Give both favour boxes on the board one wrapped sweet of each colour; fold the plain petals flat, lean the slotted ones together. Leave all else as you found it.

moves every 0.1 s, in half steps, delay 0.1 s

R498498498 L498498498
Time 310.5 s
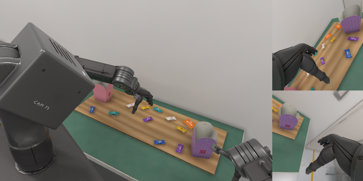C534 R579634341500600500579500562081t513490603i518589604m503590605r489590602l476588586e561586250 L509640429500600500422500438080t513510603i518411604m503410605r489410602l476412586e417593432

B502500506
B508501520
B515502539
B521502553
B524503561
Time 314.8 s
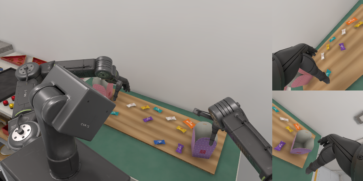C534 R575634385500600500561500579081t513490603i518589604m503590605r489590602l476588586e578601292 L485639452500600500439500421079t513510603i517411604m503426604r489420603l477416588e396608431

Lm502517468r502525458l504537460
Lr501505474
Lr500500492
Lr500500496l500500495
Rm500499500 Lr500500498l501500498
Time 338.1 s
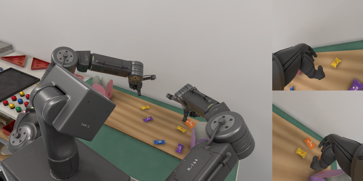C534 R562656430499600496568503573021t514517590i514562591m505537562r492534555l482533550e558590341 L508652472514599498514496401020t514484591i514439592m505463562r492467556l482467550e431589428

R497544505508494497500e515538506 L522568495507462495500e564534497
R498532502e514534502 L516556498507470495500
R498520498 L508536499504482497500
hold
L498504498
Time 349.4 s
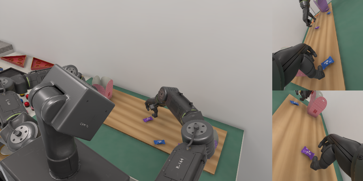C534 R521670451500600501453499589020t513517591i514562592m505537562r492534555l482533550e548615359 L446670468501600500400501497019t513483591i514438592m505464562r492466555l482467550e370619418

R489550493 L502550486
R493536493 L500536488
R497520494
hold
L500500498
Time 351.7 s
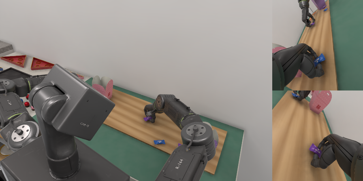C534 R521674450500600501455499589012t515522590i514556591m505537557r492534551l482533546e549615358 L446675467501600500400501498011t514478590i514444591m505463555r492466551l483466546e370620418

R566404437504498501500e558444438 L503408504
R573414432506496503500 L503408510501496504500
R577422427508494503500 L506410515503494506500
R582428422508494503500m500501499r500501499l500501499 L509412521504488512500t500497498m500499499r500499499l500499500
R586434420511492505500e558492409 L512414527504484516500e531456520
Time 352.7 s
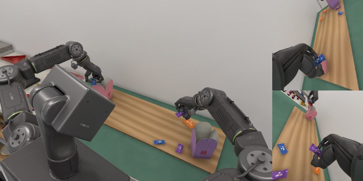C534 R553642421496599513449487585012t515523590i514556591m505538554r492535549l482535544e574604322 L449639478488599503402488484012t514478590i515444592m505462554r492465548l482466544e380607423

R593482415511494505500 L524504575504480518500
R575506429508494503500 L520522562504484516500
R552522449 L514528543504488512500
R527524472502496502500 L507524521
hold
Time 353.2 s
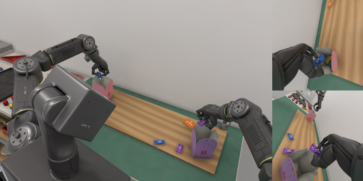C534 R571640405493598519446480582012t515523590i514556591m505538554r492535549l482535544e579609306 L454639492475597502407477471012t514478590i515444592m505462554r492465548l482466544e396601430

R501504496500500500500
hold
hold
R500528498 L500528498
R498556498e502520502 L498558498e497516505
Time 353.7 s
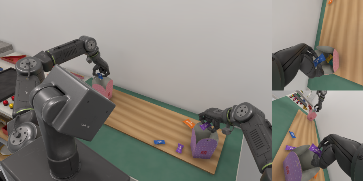C534 R572641404492598520445480581012t515523590i514556591m505538554r492535549l482535544e580611304 L454641493474596503408476469012t514478590i515444592m505462554r492465548l482466544e397602430

R498584498e504530499 L498584498e495524505
R498588498e502530502 L498588498
R500574498 L498574498
R500554498 L498554498
R500528498 L498528498
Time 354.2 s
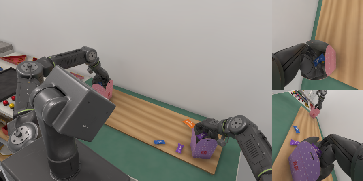C534 R572657404492598519445480581012t515523590i514556591m505538554r492535549l482535544e580616304 L454657493474596503408476469012t514478590i515444592m505462554r492465548l482466544e395607431

hold
hold
hold
hold
Lt501498499i500505498l500499499
Rt499501500i500498500 Lt500499500i500502499
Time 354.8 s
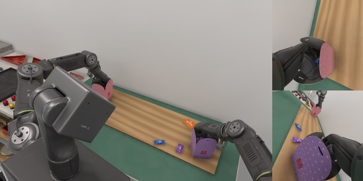C534 R572661404492598519445480581012t515523590i514556591m505538554r492535549l482535544e580618304 L454660494474596503408476469011t514478590i515444592m505462554r492465548l482466544e395608431

R500496498t501500500i500499500 L500496498t499500500i501500500l500501500
R500494498t500499500i500501500 L500492498t499501500i500499500l500501501
R500488498t500498499i500502499 L500488498t499502500i500498500
R498482498t499497499i500502499 L499474496t500503500i500498500
R498474498t499497500i499503500 L499454496t500503500i500497500e506478499
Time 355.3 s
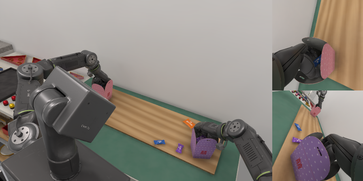C534 R572660404492598519445480581014t515521590i514558592m505538554r492535549l482535544e580617304 L454660494474597503408476469014t514479591i515443592m505462554r492465548l482466544e395608431

R497464496t499495500i499505500m500499503r500500502l500499502 L507428495t500504500i500496500m500500501r500500501
R499452496m500500505l501498503 L523406489t500502500i499497500m500501504l500500501
R499444496m500500505r500499505 L552410479498496498500m500501506r500503503
R500438498t500500501m500500505l501499502 L582430467493492495500m500501506r500501505l501501504
R492438501500502500500t500500501m500499504r500499504 L606460459491486491500m500500504e560474508
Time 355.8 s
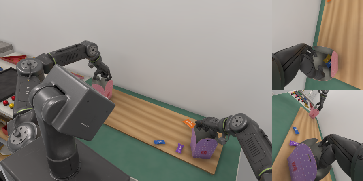C534 R572652404493598520445480581022t514516590i514563591m505537558r492535551l482533546e580614304 L457645492474597503408476469019t514483591i514438592m505463558r492465550l482466545e397602431

R482442502500504500500r500500502l500500501 L619482454490484489500e564478508
R467454507498508498500r500500502l500500502 L623496451490484487500m500500501r500500502e566482507
R453468508496514499500m500500501 L623504451490484487500m500500501l500500501e570488507
R445484511494518499500 L621510451490484487500l500500501
R439498512494518499500l500500501 L621516453492484487500l500500501
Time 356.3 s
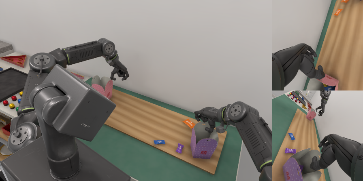C534 R568641405494598519449481584022t514516591i514563591m505536562r492534555l482532549e579608305 L482640483482598493410480460019t514483591i514438592m505464562r492466555l482467549e410597432

R439510512494518499500 L621518453492482487500l500500501
R441518512494518499500 L621522453492482487500e576502498
R443522512492518499500 L619522452492482485500e580504497
R445526510492518499500e486468528 L619526452492482485500e582506493
R445530510492518499500 L617526452494482485500e586512492
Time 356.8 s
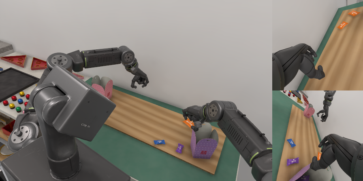C534 R554644408497599513462487592022t514516591i514563591m505536562r492534556l482532550e577601309 L512645472493598484415486449019t514483591i514438592m505464562r492466555l482467550e430597432

R447532509494518499500 L617530454494482485500e589516488
R449534511494518499500 L617532454494482485500e591520484
R451536511492518499500 L617534454494482485500
R453538510492518499500 L617536454496482486500
R455542508492520499500 L615538452496482486500
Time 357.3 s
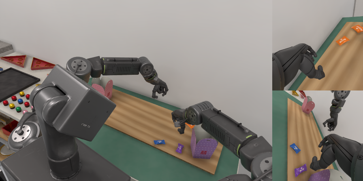C534 R543651411500600507475493597022t514516591i514563591m505536562r492534556l482532550e573594316 L538652462505598479422491439019t514483591i514438592m505464562r492466555l482467550e449601428

R457544508494520501500 L613542452496482484500
R461546507494518501500 L611546453496482484500
R467544507494516501500 L599548458498482486500e590550447
R476538503496512501500 L578544465498486488500e576546453
R486526502 L549534477
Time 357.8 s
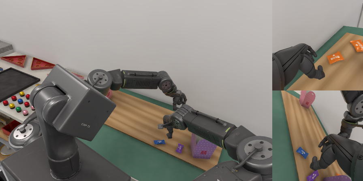C534 R535661412500600502488498599022t514516591i514563591m505536562r492534556l482532550e569593325 L562662452517596477430496429019t514483591i514438592m505464562r492466555l482467550e469611419

R494514499
L503506495502498498500
hold
L496498499
hold
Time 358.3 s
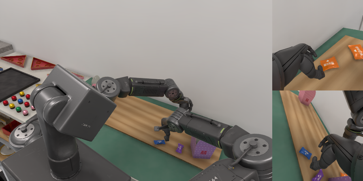C534 R534664412500600502490498600022t514516591i514563591m505536562r492534556l482532550e569594326 L567665450521595477431497427019t514483591i514438592m505464562r492466555l482467550e471613417

hold
hold
R496500501 L494500499
hold
hold
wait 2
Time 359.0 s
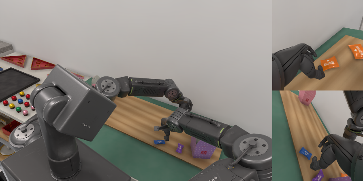C534 R534664413500600502490498600022t514516591i514563591m505536562r492534556l482532550e569594326 L567666450521595477431498427019t514483591i514438592m505464562r492466555l482467550e471613417

R492520499498500500500t500502500i500499500e494504515 L505516489500498500500t499505500i499495500
R488542500t500505499i501496499m500500499r500500499l500501499 L513536480500496500500t499509501i499492500
R484560500t500502500i500499500m499500500r500500499l500501500 L521552473
R486562500t500504499i500496499m500500499l500500499 L521554473500496498500
R486552498t500498500i500501501m500500501r500500501l500500501 L517544477i500498500
R490538497t500498500r500500501e502520512 L510532485e516538486
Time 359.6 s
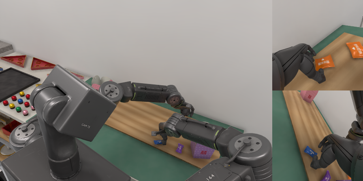C534 R532672413500600501490499600017t514519590i514561591m505536562r492534555l482533549e569598330 L570673447521595478433497426031t513491592i513431592m505464562r492466555l482467550e474617414

R492520497e497510510 L503516490500500500500
R496508499e497506508 L499506494
hold
hold
hold
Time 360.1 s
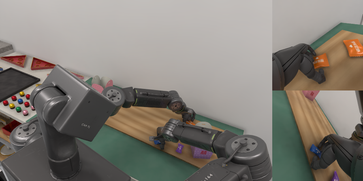C534 R531678413500600501490499600019t514517590i514561592m505536563r492534556l482533550e569601331 L572677445522595478433498426032t513492592i513430592m505464562r492466555l482467550e476621413

R498502498t500503500i500497500 L496502499t500497499i500503500
R498504498t500505500i500495500 L496504499t501495499i501505500
R498504498i500495500 Li500505500
R498504498i500495500 L495506497t500496499i500505500e502516498
Ri501495500 Lt500495500i500505500e502518500
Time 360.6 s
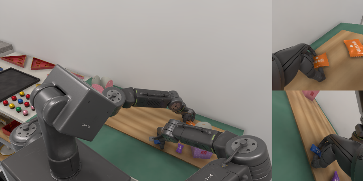C534 R531678413500600501490499600014t514521590i514558592m505536563r492534556l482533550e569601331 L572678445522595478433498426027t513488591i513432591m505464562r492466555l482467550e476622413

R500504498t500498500i500499500m500500499
Rt500501499i500496499m500500498r500500498l501500499 Lt500501500i500501500
Rm500500497l501500498 L495504495498500498500t500499499i500504499m500500499r500500499l500500499
Rt501504499i501495499m500500497r500500497 L495506497488500489500t500498499i500505499m500500497r500500497l500500498
R498502498m500500497l500500498 L495504497479500479500l501500498
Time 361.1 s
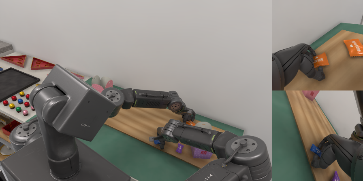C534 R531678413500600501490499600013t514522590i514557591m505537560r492534554l483533549e569601331 L572678445524594477433498426025t513486590i513433590m505463561r492466554l482467549e475623414

R498494498m500500497r500500498l500500498 L496504499472500470500m500500497l501500498
R500486498498500498500r500500498l500500498 L494502499469500468500t500497500m500500497r500500498l501500498
R502468498498496498500t500504499i500496499m500500497r500500498l500500498 L486492504479500477500r500500498l500500498
R504450497496492499500i500495499r500500498 L475478509m500500497r500500498l500500498
R508440497495486497500 L451456525500504500500
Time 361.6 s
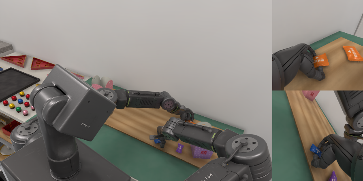C534 R531674413500600500488500599012t514522590i514556591m505537556r492534551l482533546e568598330 L571677445540583462433498426024t513486590i513434591m505463557r492466551l483467546e467627421

R509436495493482495500m500501498r500501498l500501498 L424436537507508507500i500504500m500500498r499499498l500499498
R513440494493482495500 L403430545512512511500
R517442494494480497500 L395432546514514512500
R523444493494480497500e505490479 L391436547516514512500t500496499i500503499m500499499r500499499l500499499
R529446490494480497500r499501499 L389440547516514514500
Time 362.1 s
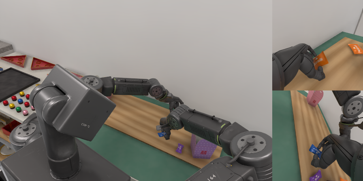C534 R534662412503600496477505597012t514522590i514555592m505538554r492534549l482534544e568593327 L555665454532588465428499430023t513485590i513436591m505463555r491466549l482466544e454619429

R533448488495480495500 L385444546516514514500
R535450487495482495500 L383448546514514512500i501504499r500499500
R539454487495482495500 L383450546514514512500
R543458486493482495500 L383454546516514512500e415480510
R546462484493480493500 L383454546516514512500e420478505
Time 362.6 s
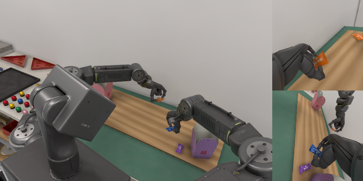C534 R543651409508599492462510592011t514523591i514555592m505538554r491535548l482534544e571593321 L527653466520595474421500438023t513485590i514435591m505462554r492464548l482465544e430612435

R548464483495480493500 L383456544516514512500e419484501
R548466483495482493500 L383458544515514510500e423488498
R550470483495482495500 L381460544517516510500e425492496
R552474483495482495500 L381462546517516510500e426496492
R554476483495482495500 L379464545517514510500e428498490
